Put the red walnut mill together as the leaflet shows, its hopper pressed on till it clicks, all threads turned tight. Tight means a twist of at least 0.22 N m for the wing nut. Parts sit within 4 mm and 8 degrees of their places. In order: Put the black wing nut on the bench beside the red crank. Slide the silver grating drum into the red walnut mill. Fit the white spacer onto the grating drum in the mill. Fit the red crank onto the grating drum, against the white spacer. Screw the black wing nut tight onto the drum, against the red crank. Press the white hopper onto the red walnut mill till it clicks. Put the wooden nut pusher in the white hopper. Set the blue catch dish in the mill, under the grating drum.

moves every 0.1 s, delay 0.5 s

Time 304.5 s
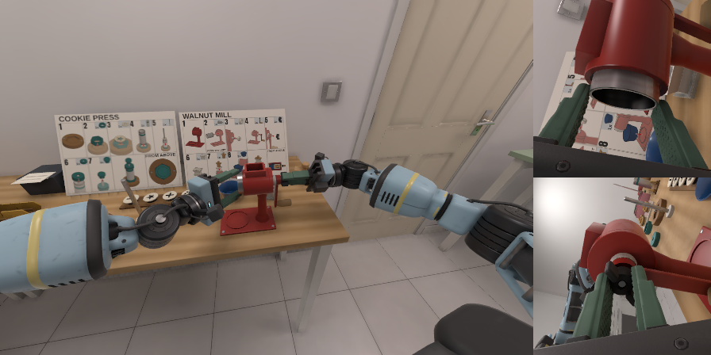C534 R513572358401499488494592539020e613568303 L481573354560509580502599487058e393545262

R501502500453499492500
R501502500470500495500
R501502500487500497500
hold
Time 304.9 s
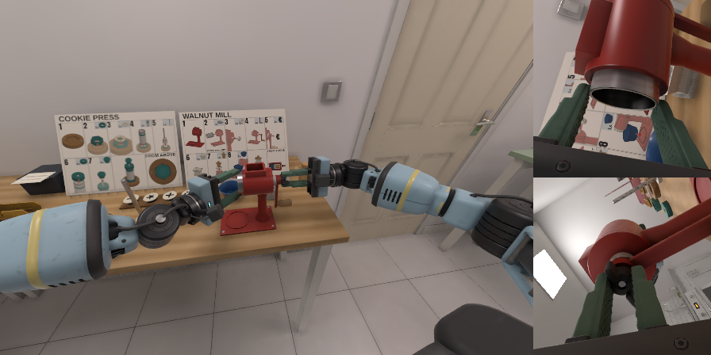C534 R513572358401499488503594466020e614564303 L481573354560509580502599487058e393545262

hold
R501502500499500500528 L504499500502501500522
hold
hold
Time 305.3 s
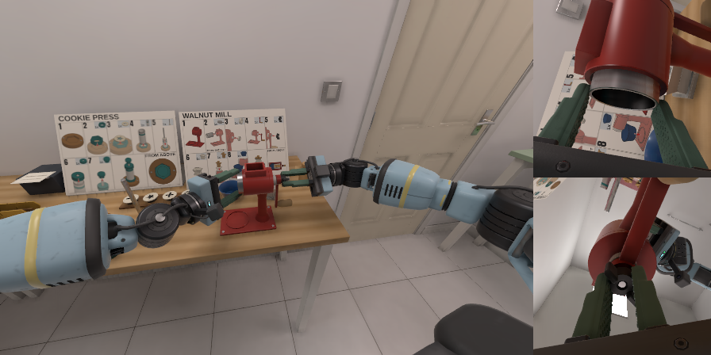C534 R513571358401500488510557418020e613560304 L481573354560509580503599486058e393545262

hold
R501499500 L498501499
R509499501 L493500497
R518500502 L488500494
